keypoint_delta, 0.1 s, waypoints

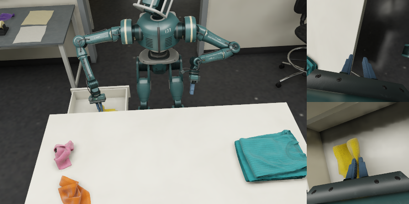R -440 1570 1477, 14 93 -33, -99 14 -3, 8. L 202 1409 1472, -13 83 -54, -3 55 84, 29. Base. Camera 2281, -3 71 70, 100 4 0

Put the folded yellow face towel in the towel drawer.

R487515500488501499503498499 L500500500500499500500499500 B500500500
